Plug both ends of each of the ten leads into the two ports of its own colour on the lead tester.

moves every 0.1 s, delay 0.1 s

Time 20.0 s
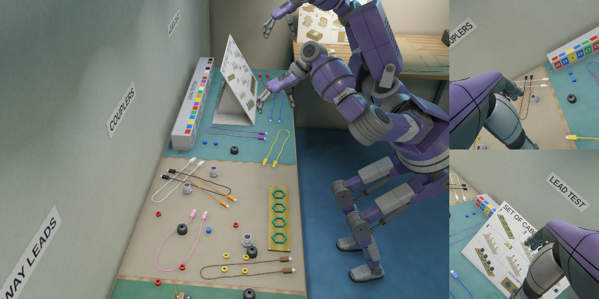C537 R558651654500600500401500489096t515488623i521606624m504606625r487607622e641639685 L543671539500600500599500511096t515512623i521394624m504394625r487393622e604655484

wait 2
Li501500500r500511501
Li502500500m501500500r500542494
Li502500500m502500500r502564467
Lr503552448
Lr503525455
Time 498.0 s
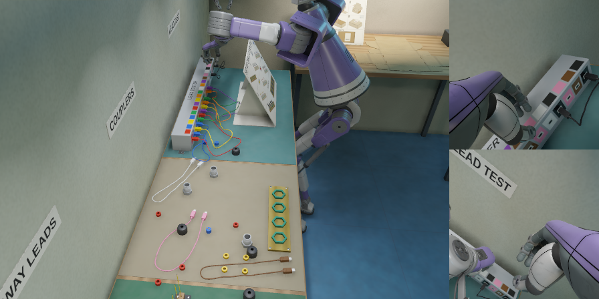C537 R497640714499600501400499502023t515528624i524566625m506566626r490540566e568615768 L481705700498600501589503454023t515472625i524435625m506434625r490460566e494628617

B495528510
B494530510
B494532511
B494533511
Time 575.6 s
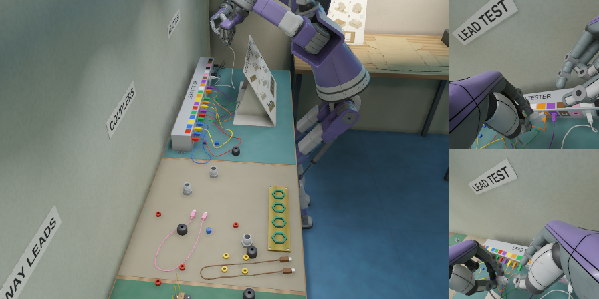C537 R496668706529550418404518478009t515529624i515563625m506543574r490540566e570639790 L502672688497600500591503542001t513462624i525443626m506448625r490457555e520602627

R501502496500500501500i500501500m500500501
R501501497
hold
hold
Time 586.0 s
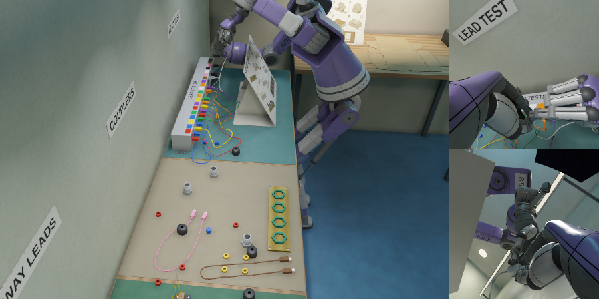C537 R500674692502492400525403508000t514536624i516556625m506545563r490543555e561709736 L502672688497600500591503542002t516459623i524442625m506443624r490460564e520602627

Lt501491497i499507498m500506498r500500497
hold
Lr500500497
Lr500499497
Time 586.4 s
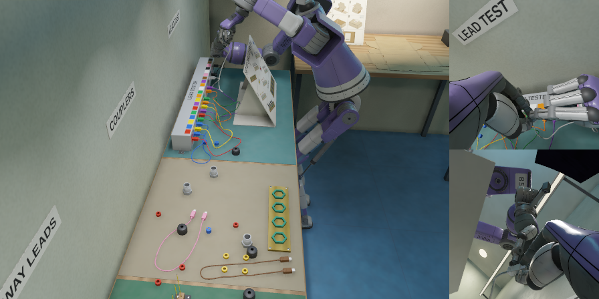C537 R500674692502492400525403508000t514536624i516555625m506545563r490543555e561709736 L502672688497600500591503542001t516459623i524442626m507443625r490460560e520602627

Rt505519493 Lt501493497i499505498m499504498r500500498
Lt500498499i500502499m500501499r500500501
Lt500501500i500499500m500499500
Lt500501500i500498500m500498500r500500502
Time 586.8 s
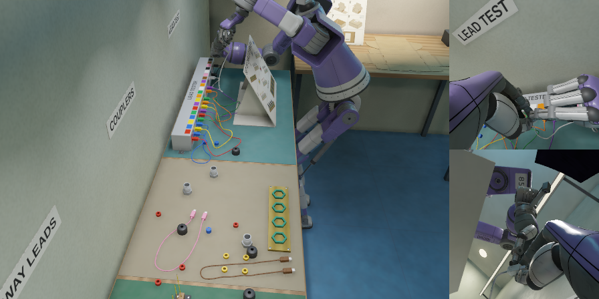C537 R500674692502492400525403508000t514535624i516555625m506545563r490543555e561709736 L502672688497600500591503542002t516460623i524442626m507442625r490460560e520602627

Lt500502500i500498500m500498500
Lt500503500i500498500m500498500
R500499500 Lt500508501i500494500m500494500r500500501
Lt500514501i499492500m500490500r500500503
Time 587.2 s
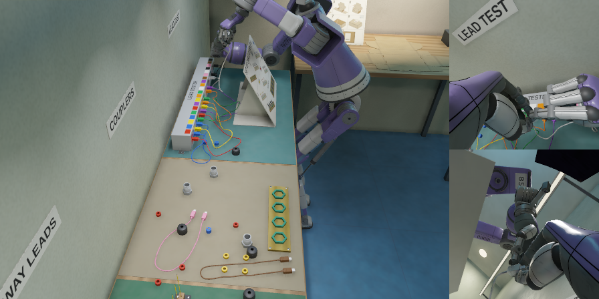C537 R500674692502492400525403508000t514535624i516555625m506545563r490543555e561709736 L502672688497600500591503542009t515463623i524438626m507439625r490460561e520602627

Lt500515501m500492500r500500504
Lt500508501i500497500m500496501r500500504
Rt505520492 Lt500502501
hold
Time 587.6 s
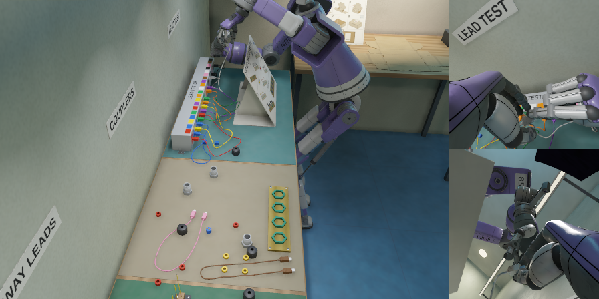C537 R500674692502492400525403508000t515536624i516556625m506545563r490543555e561709736 L502672688497600500591503542028t515475624i524432626m507431626r490460565e520603627

hold
hold
hold
hold
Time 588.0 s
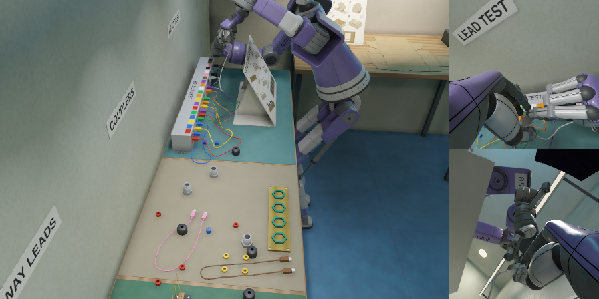C537 R500674692502492400525403508000t516536624i516556625m506545563r490543555e561709736 L502672688497600500591503542027t516474625i524432626m507432626r490460566e520603627

R500500500501500496500
R500499500501499493500
R500499500502498490500
R500499500503498489500e507503501
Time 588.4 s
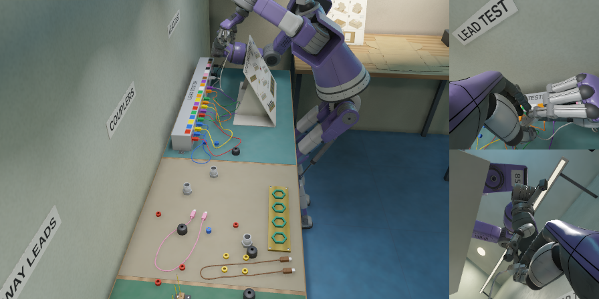C537 R500674692503494400516402507000t516536624i516556625m506545563r490543555e562710737 L502672688497600500591503542027t516474625i524432626m507432626r490460566e520603627

R501499500503498490500
R501499500502499492500e506504497
R500499500501499495500
Rt503518493
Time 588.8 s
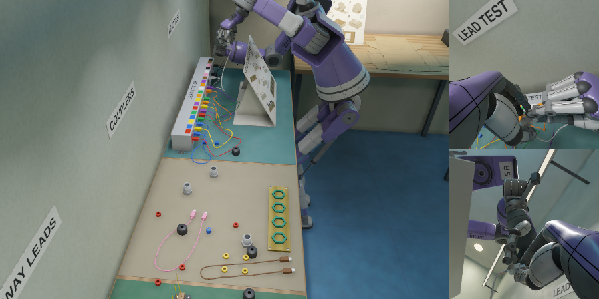C537 R500674692504497400505400504000t516536624i516556625m506545563r490543555e565711736 L502672688497600500591503542027t516474625i524432626m507432626r490460566e520603627

R500500500500500499500
hold
hold
Lt499496500i500504500m500504500
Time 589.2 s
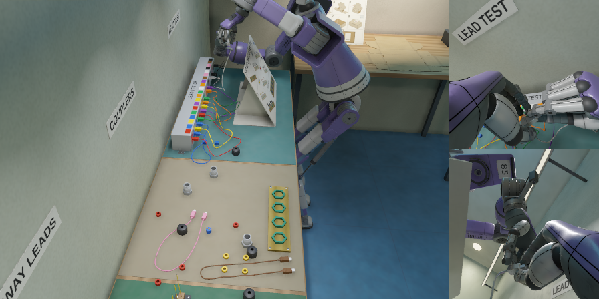C537 R500674692504497400504400504000t516536624i516556625m506545563r490543555e565711736 L502672688497600500591503542027t516474625i524432626m507432626r490460566e520603627

Lt499494500i500506500m500506500
Lt500494500i500506500m500506500
Lt500495500i499506500m500506500
Lt500495500i499506500m500506500
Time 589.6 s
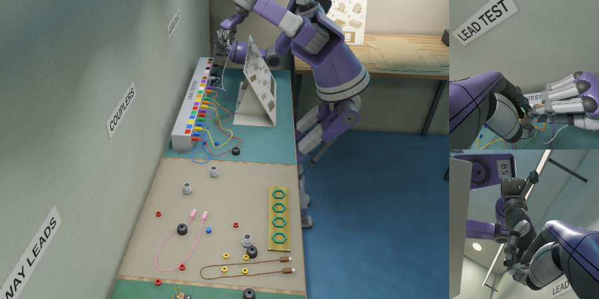C537 R500674692504497400504400504000t516536624i516556625m506545563r490543555e565711736 L502672688497600500591503542015t515468625i524439626m507438626r490460566e520602627

Lt500495500i500506500m500506500
Lt500499499i500506499m500506499
Lt500495499i500503499m499503499
Lt501489497i499505498m499504498r500500499
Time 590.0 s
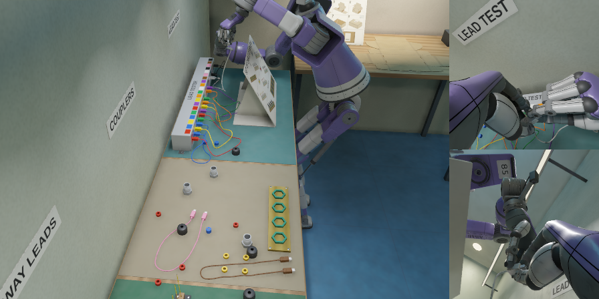C537 R500674692504497400504400504000t516536624i516556625m506545563r490543555e565711736 L502672688497600500591503542010t515468625i524442626m507443626r490460566e520602627

Lt501483495i498507498m499505497r500500497
Lt502483494i498508497m500507496
Lt502483494i498509497m500508496r500500497
Lt502484495r500500497
